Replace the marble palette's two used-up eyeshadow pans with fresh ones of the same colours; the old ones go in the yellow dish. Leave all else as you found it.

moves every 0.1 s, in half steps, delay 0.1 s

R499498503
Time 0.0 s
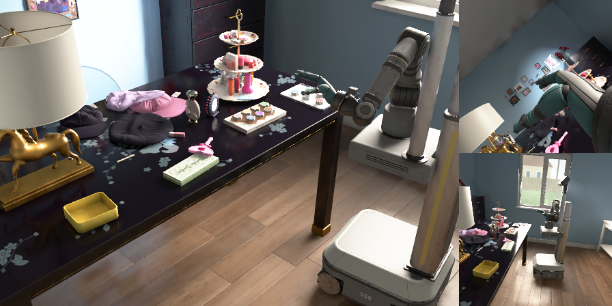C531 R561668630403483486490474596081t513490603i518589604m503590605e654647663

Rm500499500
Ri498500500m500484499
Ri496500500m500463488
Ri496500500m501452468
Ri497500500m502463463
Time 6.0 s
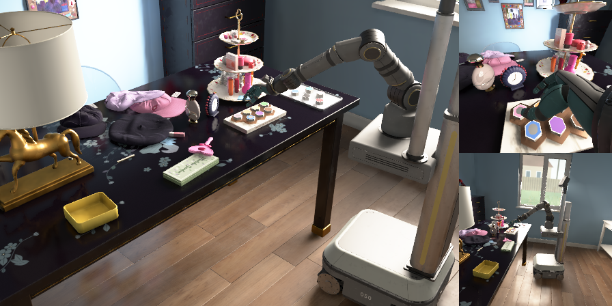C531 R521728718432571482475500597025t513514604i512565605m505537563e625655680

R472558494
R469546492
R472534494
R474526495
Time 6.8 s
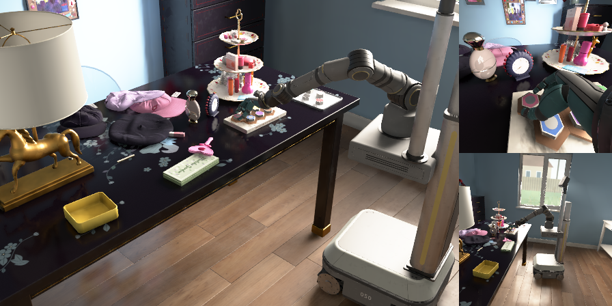C531 R514741716432571482475500597025t513514604i512565605m505537563e616669671

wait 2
Rt500505500i500495500
hold
Rt500505500
Rt500504500m500500499
Rt500510498i501490498m500500498
Rt501516497i502484497m500500497
R501488504t501517496i502483496
R501468502m500500497
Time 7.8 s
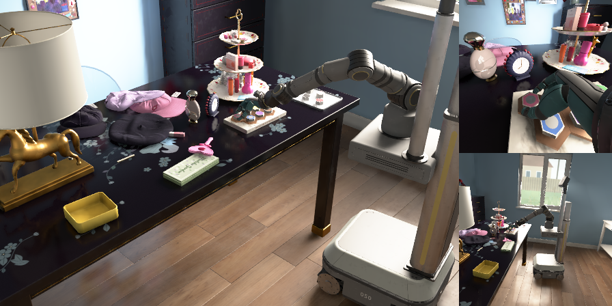C531 R514741716432571482475500597022t513515605i512563605m505537561e616670671

R513440501
R537414501500504500500t501516496i502486496m500500497
R566414498499510498500
R593424497499514498500m500500497
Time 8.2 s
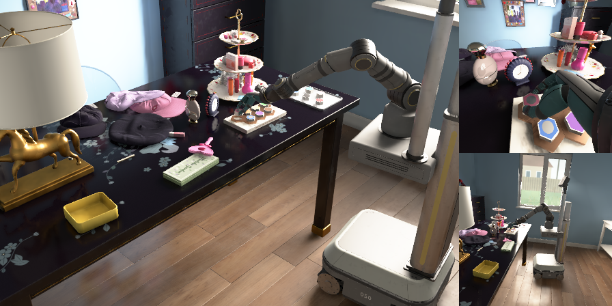C531 R516733716432571483475500597016t513519604i513558605m505537558e620661678

R611440494499518498500
R616450494500518500500m500500498
R606458496500518500500
R585466498500514500500m500501498
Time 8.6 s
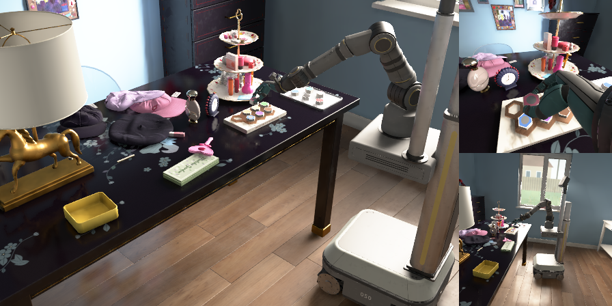C531 R532721715431571489484500599016t512519604i513558605m505537555e635648682

R558478499
R532490501
R513496501499502498500
hold
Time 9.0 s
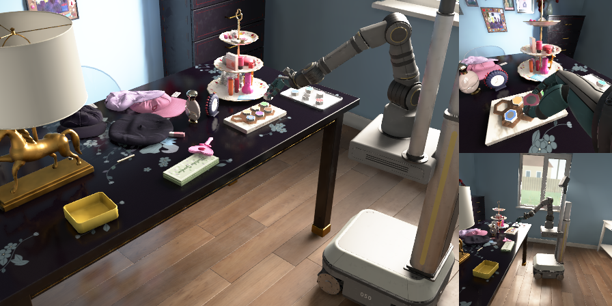C531 R543717715430571493490500600016t512519604i513558605m505538553e646643686

hold
hold
hold
B500505501
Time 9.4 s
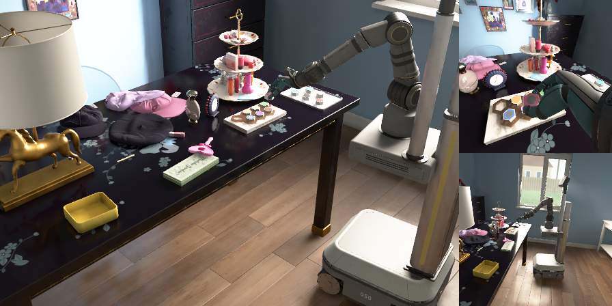C531 R544717715430572493490500600016t512519604i513558605m505538553e646642686

B499513502
B499523503
B499532503
B499541504
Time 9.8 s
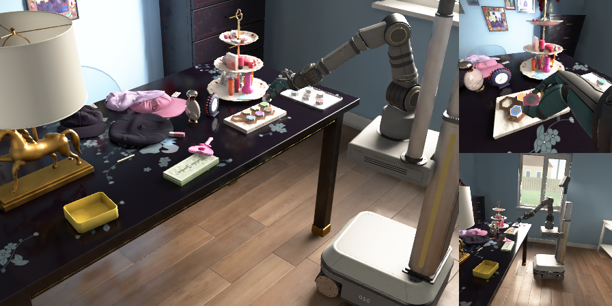C531 R541717709430571493490500599016t512519604i513558605m505538553e644642682

B498549506
B497556507
B497562507
B497567508
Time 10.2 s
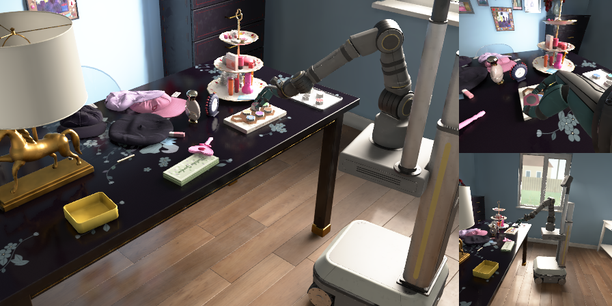C531 R529717690431571492488500599016t512519604i513558605m505538553e633642665

B497571508
B497573509
B496574509
B496573509
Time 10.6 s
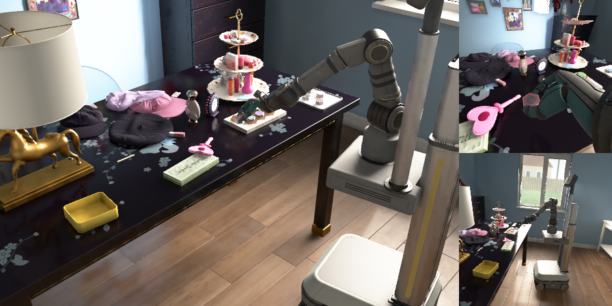C531 R513717661431572490486500599016t512519604i513558605m505538553e618642640

B497571508
B497568508
B497564508
B497559507
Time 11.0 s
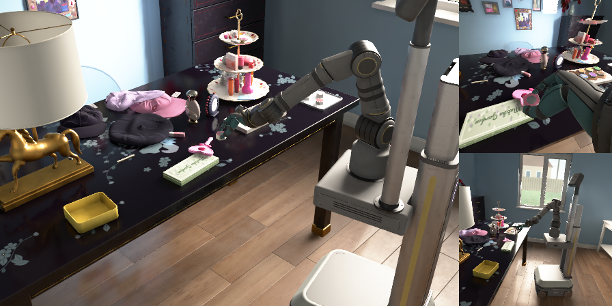C531 R497717633431572488484500599016t512519604i513558605m505538553e603642614

B498553506
Rt503515497 B498545505
B499536504
B499527503
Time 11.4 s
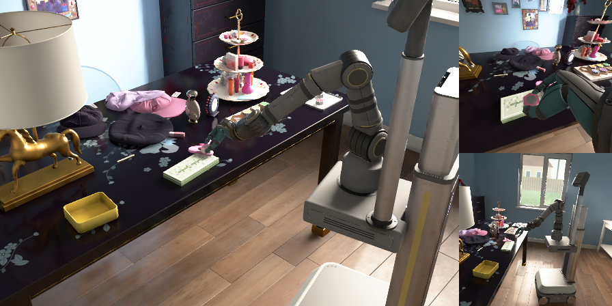C531 R487717612431572487482500598016t513519604i513558605m505538553e593642594

B499518502
B500508501
Rt500515496 B503507502
B508515504
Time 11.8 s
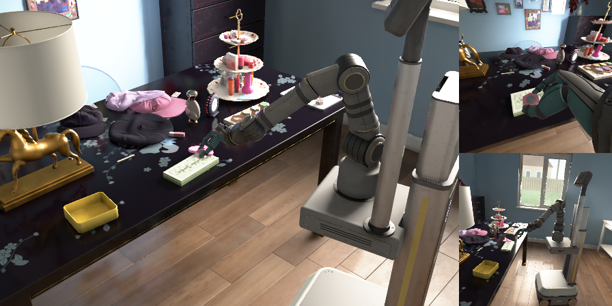C531 R484717606431572487481500598016t514519604i513558605m505538553e589642587

B513528506
B519540509
B524549511
B527555513
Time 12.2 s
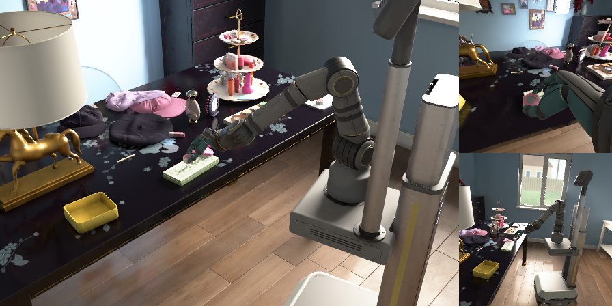C531 R473717596431571485479500598016t513519604i513559605m505538553e580642580

B528559513
B528560513
B528558513
B526553512
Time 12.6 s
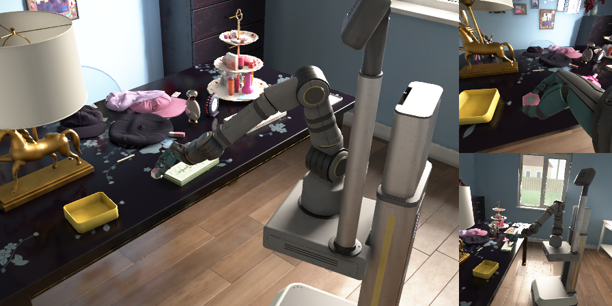C531 R450717575432572483476500597016t513519604i513559605m505538553e558642564

B522545510
B516535508
R503498504 B511523505
B505510502
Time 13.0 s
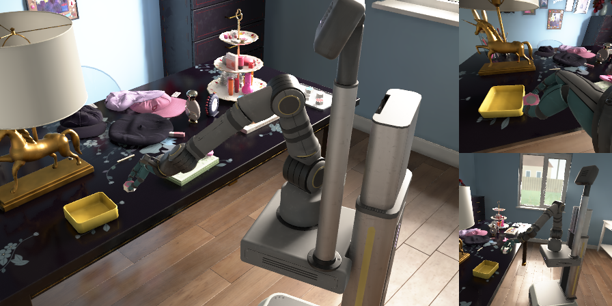C531 R434717560433572481473500596016t513519604i513559605m505538553e542642550

hold
hold
hold
hold
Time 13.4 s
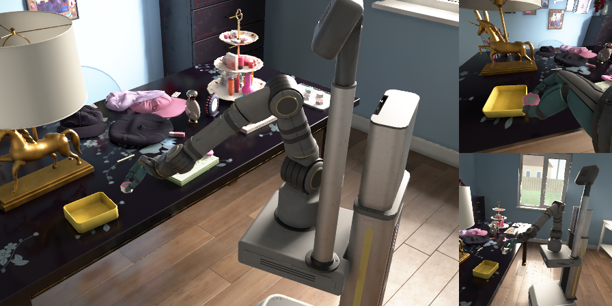C531 R434717559433571481473500596016t513519604i513559605m505538553e539642549

hold
hold
R478504500500500498500
R451510499501500496500
R414518500503502493500
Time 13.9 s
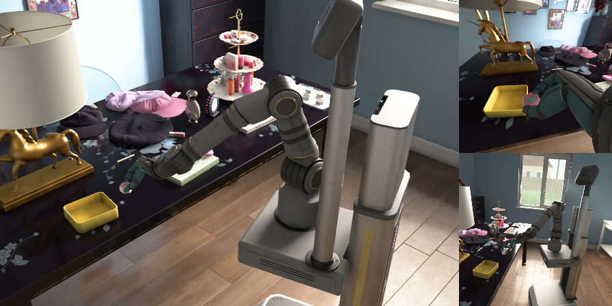C531 R432717559433572481473500596016t513519604i513559605m505538553e539643548

R390522498502502491500
R373526497502502491500
R367530496502502491500
R369536496502502491500
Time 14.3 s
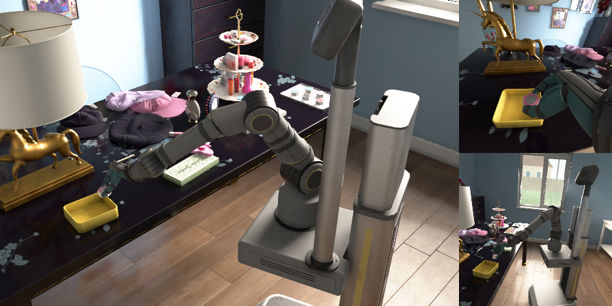C531 R414721558436575483474500597016t513519604i513559605m505538553e525650543

R382542498502502491500
R414550500
R447550502499500496500
R478536500
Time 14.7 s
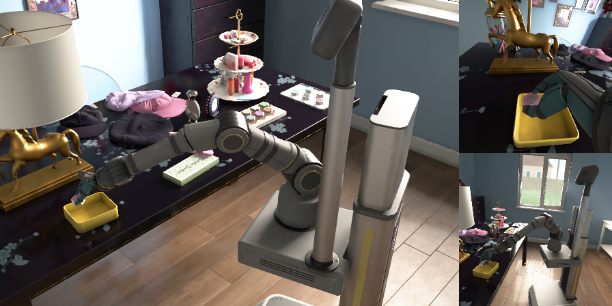C531 R396729558440579485476500597016t513519604i513559605m505538553e507665545

hold
hold
R500500502
hold
hold
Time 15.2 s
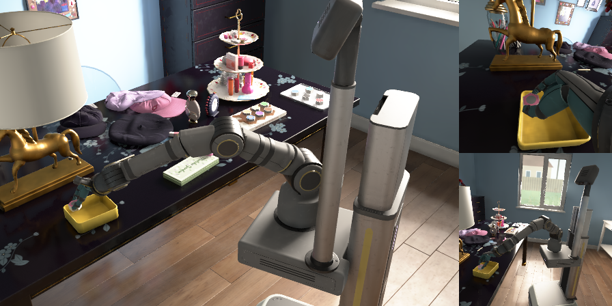C531 R394732558441579485475500597016t513519604i513559605m505538553e504670545

R509510502500502500500
R515524503
R515544503e500512478
R509554502500502502500e494522479
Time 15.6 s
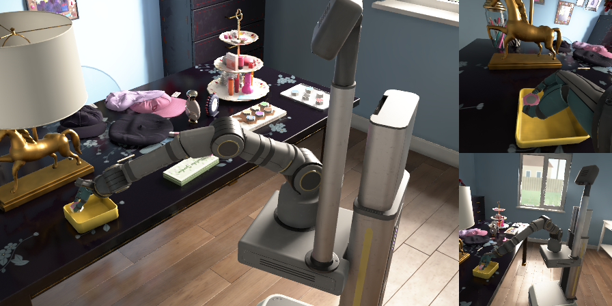C531 R395735558440579485476500597016t513519604i513559605m505538553e504670545

R503554504e490526481
R500542502e490522490
R500524502e493514495
Re497506496
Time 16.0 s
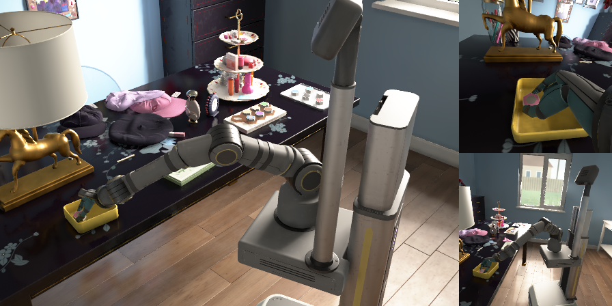C531 R396743558440579486477500597016t513519604i513559605m505538553e503673542

R500502502
hold
hold
Rt500515496
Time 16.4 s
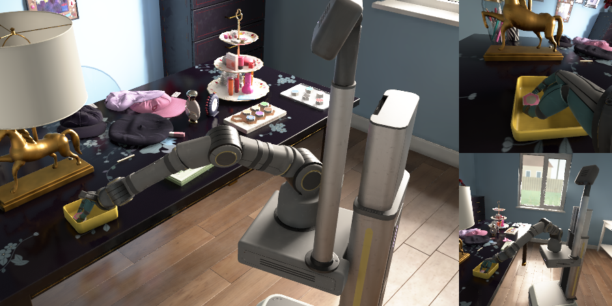C531 R396744558440579486477500597016t513519604i513559605m505538553e503674541

Rt500508499i501493499
Rt501500500i500499500
Rt500499500i500501500
Rt500499500i500501500
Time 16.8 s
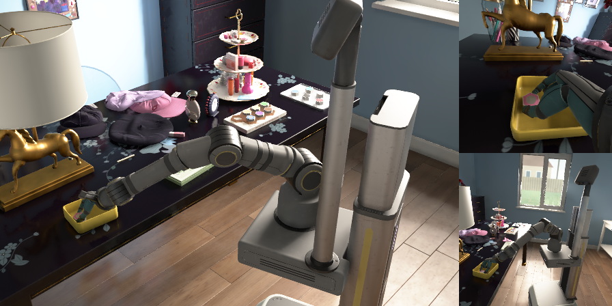C531 R396744558440579486477500597017t513519605i513559605m505538553e503674541

Rt500498500i500502500
Rt500497500i500503500
Rt500497500i500503500
Rt500497500m500499503
Rm500499506
Ri500501500m500499506
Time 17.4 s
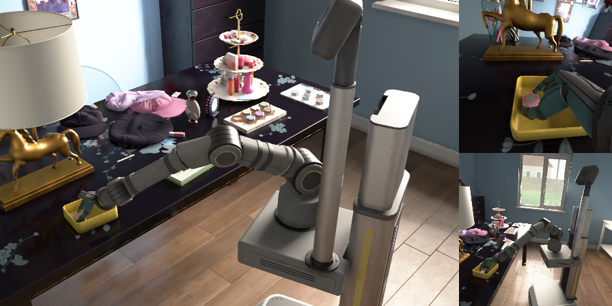C531 R396744558440579486477500597023t513515605i513563605m505537554e503674541

Rm500500505
R502496502m500500504
R502482502i500501500
R500458502
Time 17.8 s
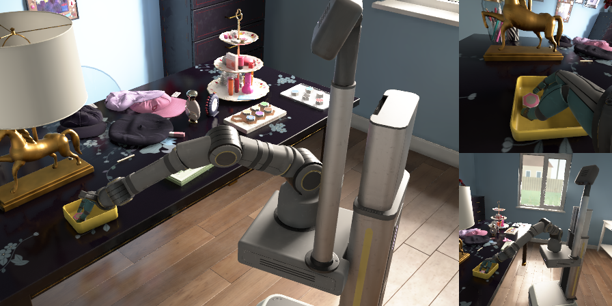C531 R396744558440579486477500597024t513514605i513564605m505536560e503674541

R508434513500502500500
R526416528500506500500
R551422554500510498500
R574446578500516498500e553430512
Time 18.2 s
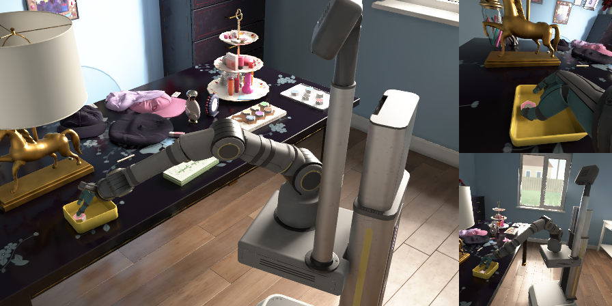C531 R397735559440578487478500598025t513514605i513565605m505536562e505669543

R589474595500518498500
R597492604500520500500
R601496605500522500500
R602498607500522500500
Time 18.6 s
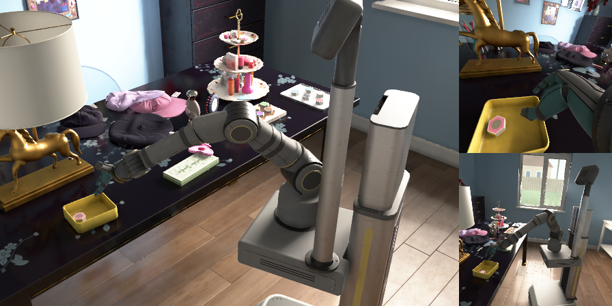C531 R410728573439579492487500599025t513514605i513565605m505536562e514657545

R601496605500522500500e545462514
R600498607500522498500e543468514
R599496605500522498500e541472515
R600496607500522498500
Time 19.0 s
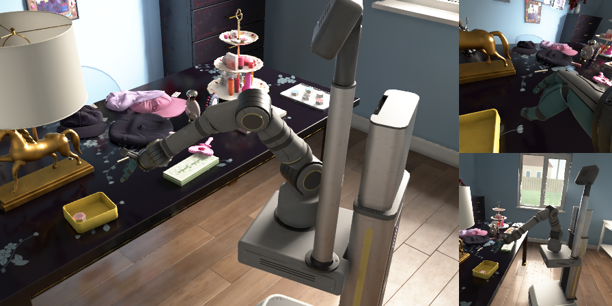C531 R427728591438578500499500600025t513514605i513565605m505536562e522651548

R599496605500522500500
R601498605500522500500
R599498605500522500500
R599498605500522498500
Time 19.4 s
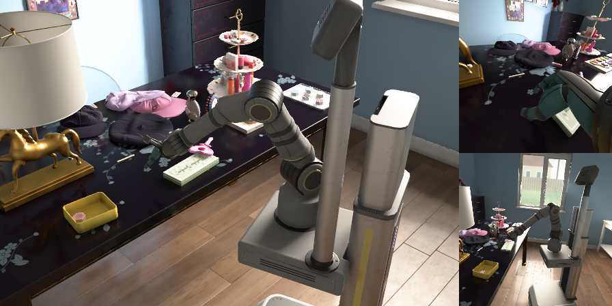C531 R444727609438579507512500599025t513514605i513565605m505536562e529646551

R599496605500522498500e522486522
R599496605500522498500
R599496605500522500500
R599498605500522500500
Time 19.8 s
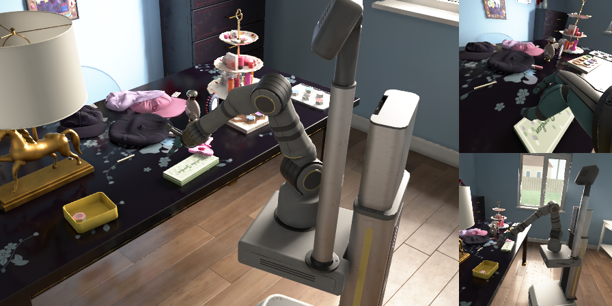C531 R460726627440579514524500597025t513514605i513565605m505536562e533644555

R599498605502522500500
R599498605502522500500
R599496605500522500500
R599496605500522500500e473512521
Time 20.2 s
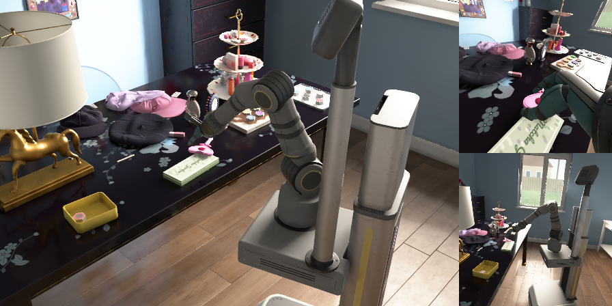C531 R477726645442579522536500593025t513514605i513565605m505536562e534643559

R599496605500522500500e464518525
R599496605500522498500e452528527
R599496605500522498500e433540531
R599496605500522498500e434544541
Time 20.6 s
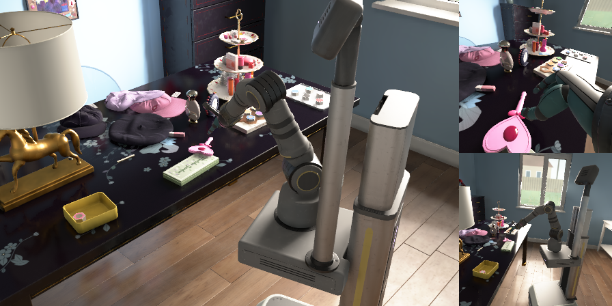C531 R494725662445579529547500588025t513514605i513565605m505536562e528646563

R597496606502522500500e445546555
R597496606502522500500e462542570
R597496606500522500500
R597496606500522500500
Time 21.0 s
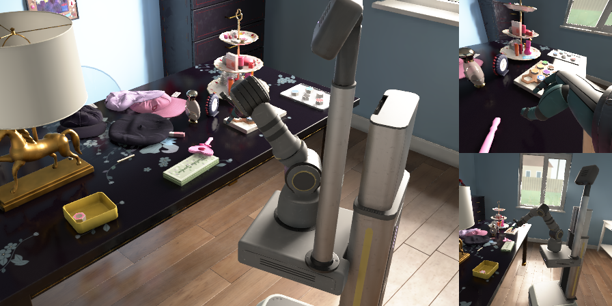C531 R510725680450579535558500582025t513514605i513565605m505536562e519653572

R595500604500522500500
R589510603502520500500
R570524591502516500500
R541538568502512500500
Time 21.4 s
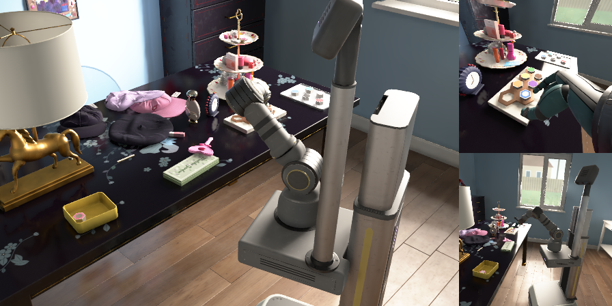C531 R526725698455579541567500574025t513514605i513565605m505536562e516661586

R514538540
R499526518
hold
R498502502500500500500
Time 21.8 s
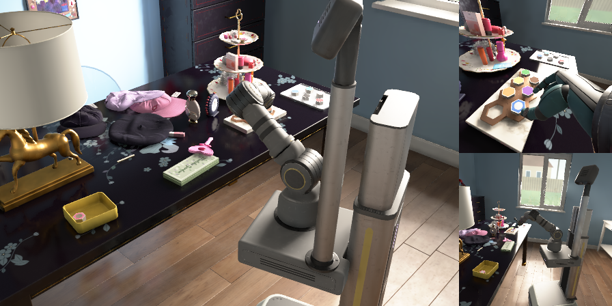C531 R532730707457579544571500570025t513514605i513565605m505536562e517668595

hold
hold
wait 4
R498500498
hold
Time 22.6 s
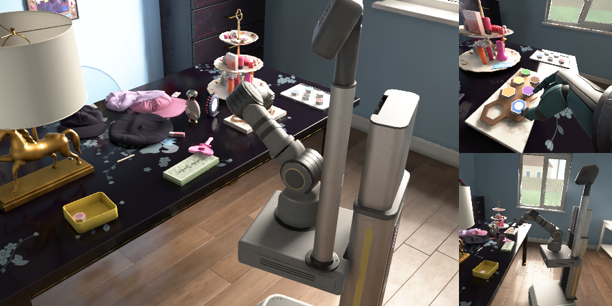C531 R532731707457579544571500570025t513514605i513565605m505536562e517668596

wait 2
R500498500
hold
R498500500
R493514505
R486528513
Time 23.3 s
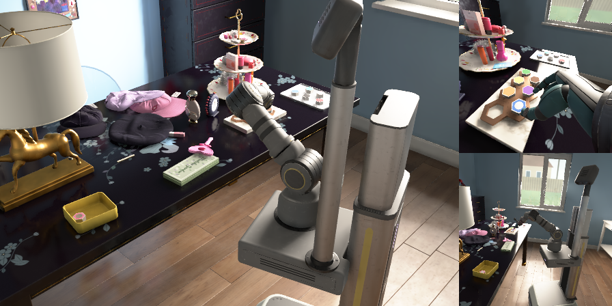C531 R531731707457579544571500570025t513514605i513565605m505536562e517668595

R481542520500498500500
R478546524
R480540522
R483530517
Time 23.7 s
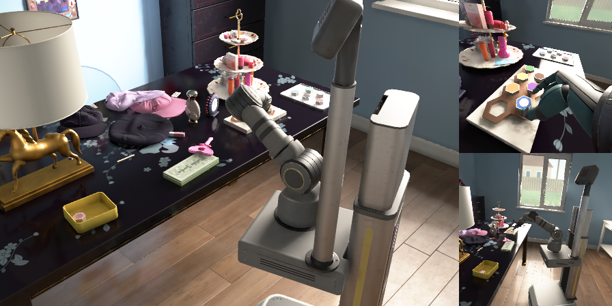C531 R529737710457579543571500571025t513514605i513565605m505536562e516672598

R490516510
R494508503
hold
hold
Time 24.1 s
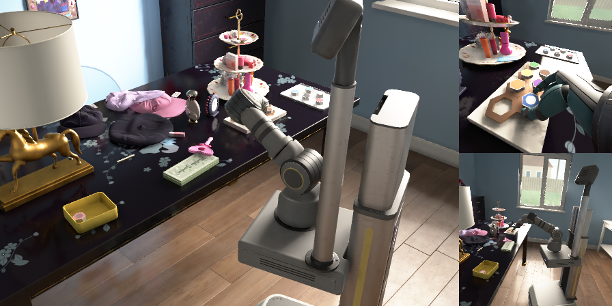C531 R527741712457579544571500571025t513514605i513565605m505536562e516675601

Rt500503500i500498501
Rt500505500i500496501
Rt500505500
Rt500501500i500494500
Ri500493499
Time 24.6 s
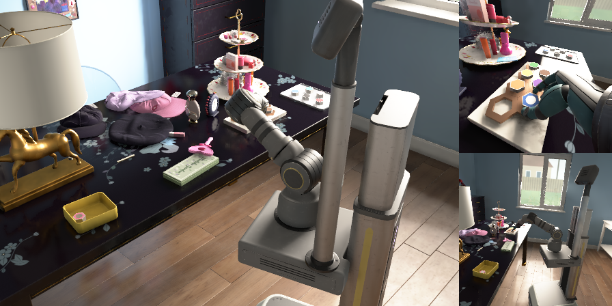C531 R527741712457579544571499571023t513515605i513565606m505536562e516675600

Ri500492499
Rt500505499i500494499
Rt500509498i500491498m500500499
R498498500m500500498
R498478500m500500497
R495454495t501510499i501490498
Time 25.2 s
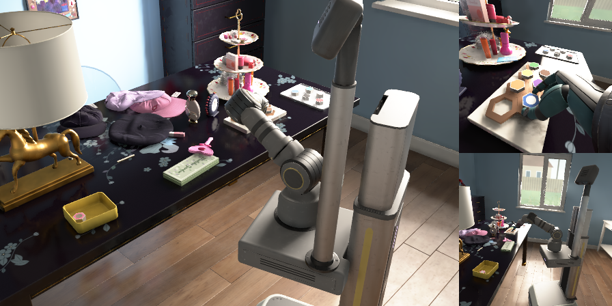C531 R527741712457579544571499571023t513514605i513562606m505536561e516675600

R476436472500494500500t501509499i501493499m500500498e484472460
R455436443500488498500t501509499i501492498m500500498e482456436
R432454417499484496500t501506499i501493499m500500497e483444418
R418474401497480496500t500507499e492440412
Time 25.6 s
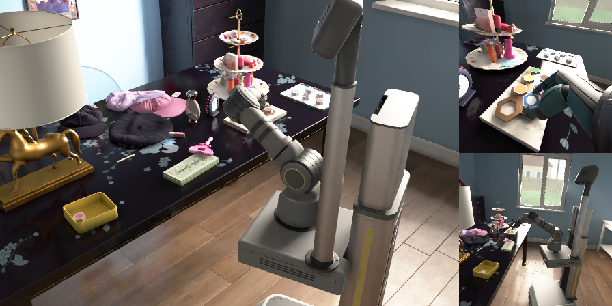C531 R525734710456579543569500572017t513518604i513558605m505536559e514671595

R411490393497478496500t500509498i501491498m500500497e498442411
R408496389497478496500t500511498i501489497e504448412
R408498389497478496500t501512498i501488497m500500498e506454411
R408498389497478496500t502514497i502486496m500501498e506464413
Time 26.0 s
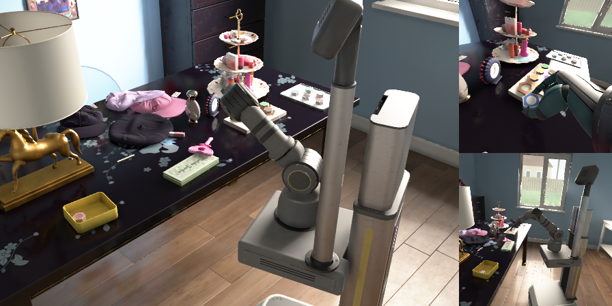C531 R509729691453580537560498580017t512518604i513558605m505536555e513661580

R410498391497476496500t501515497i502485496e502476412
R410498391499476496500
R410498391499478496500
R408496391499478496500t501513497i502488497
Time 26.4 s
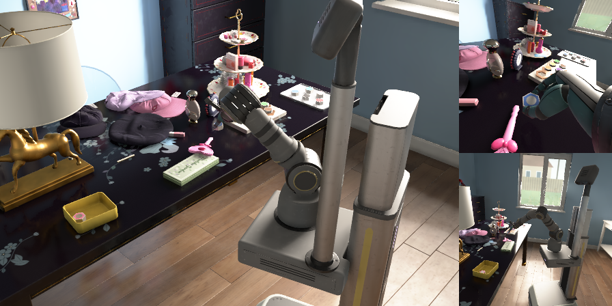C531 R494728672450582529549498587017t512518604i513558605m505537553e513656565

R408496391497478496500t501508498i502492498
R406496391497478496500t501506499i501494499
R408496391497478496500
R406496389499478496500
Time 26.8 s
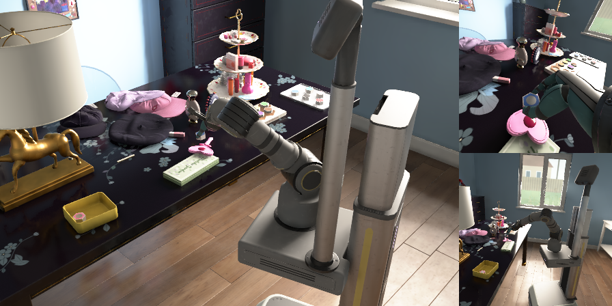C531 R478728654449583523537498593017t512518604i513558605m505537553e512659549

R408496389499476496500e503544410
R408498391499476496500
R408496391497476496500
R408496391497478496500
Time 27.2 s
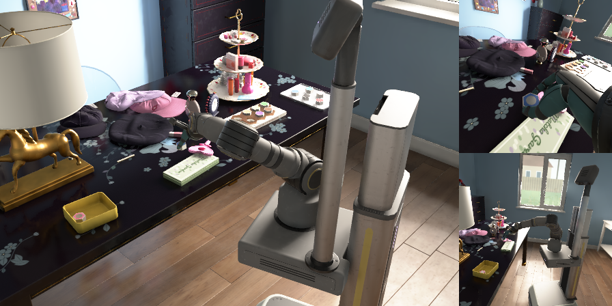C531 R463727635448584516525497597018t513518604i513558605m505537553e512666533

R408496391497478496500
R408498391499478496500
R408498391499478496500t500507499i501493498e508540458
R406496391497478496500e507538464
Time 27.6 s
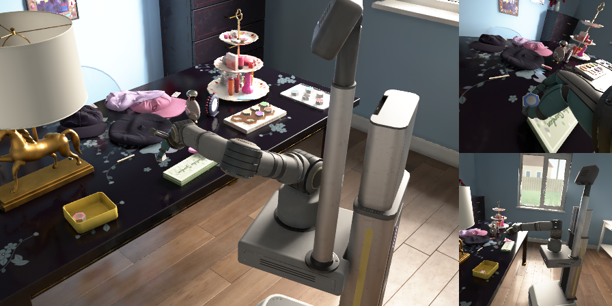C531 R447727616449585508512498599018t513518604i513558605m505537553e514673523

R406496391497476496500e503534473
R409496393498476498500e502530479
R408496391498476498500t501510498i501492498
R409496393497478496500t501511498i501490498
